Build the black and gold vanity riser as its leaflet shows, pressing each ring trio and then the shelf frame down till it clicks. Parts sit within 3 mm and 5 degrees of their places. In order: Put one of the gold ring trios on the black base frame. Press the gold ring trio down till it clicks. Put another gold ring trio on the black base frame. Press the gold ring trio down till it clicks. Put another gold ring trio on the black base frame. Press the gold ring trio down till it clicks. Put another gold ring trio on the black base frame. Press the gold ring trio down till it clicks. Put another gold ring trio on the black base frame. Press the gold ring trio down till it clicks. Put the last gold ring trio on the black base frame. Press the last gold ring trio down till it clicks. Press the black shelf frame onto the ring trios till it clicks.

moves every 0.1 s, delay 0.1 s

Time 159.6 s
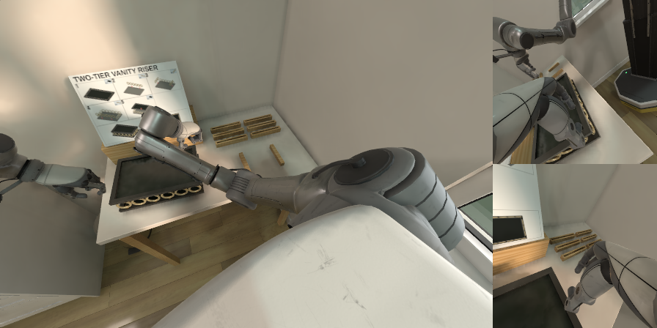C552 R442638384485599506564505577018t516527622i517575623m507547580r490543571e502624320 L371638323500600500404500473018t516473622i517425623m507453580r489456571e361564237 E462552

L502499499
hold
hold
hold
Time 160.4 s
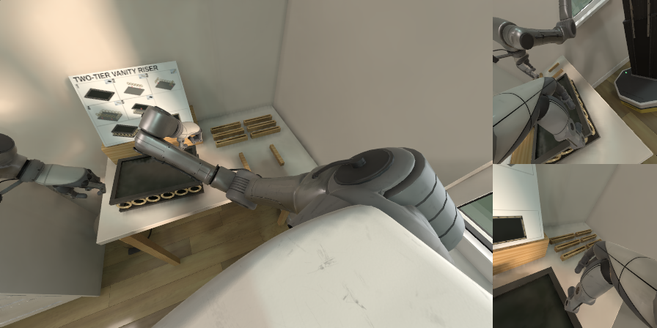C552 R441638385485599506564505577018t516527622i517575623m507547580r490543571e502624321 L371638323500600500404500473018t516473622i517425623m507453580r489456571e361564238 E462552

hold
hold
hold
hold
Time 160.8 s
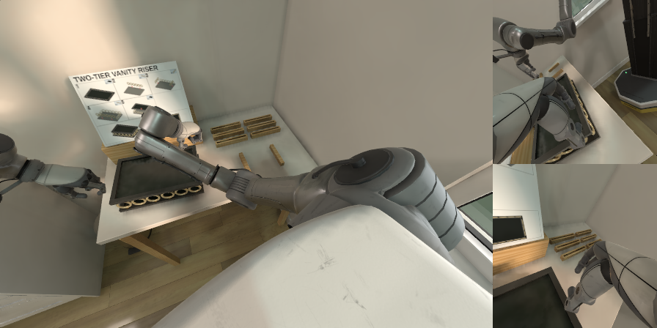C552 R441638385485599506564505577018t516527622i517575623m507547580r490543571e502624321 L371638323500600500404500473018t516473622i517425623m507453580r489456571e361564238 E462552

done
